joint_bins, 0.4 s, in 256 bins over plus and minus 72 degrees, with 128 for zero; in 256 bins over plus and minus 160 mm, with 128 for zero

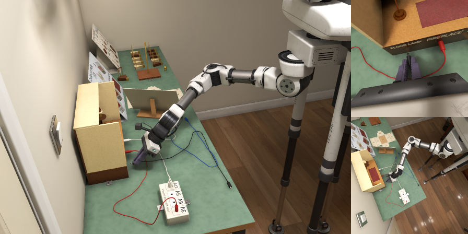R joints 46 84 -100 100 -134 56 61, 893 56 857, 66 9 -75, 13 -99 0, 11. Torso joints 646. Base. Camera 767 1101 1680, -4 -86 -52, -99 9 -7

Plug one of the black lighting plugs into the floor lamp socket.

128 128 128 128 127 128 129 1 128 128 128 128
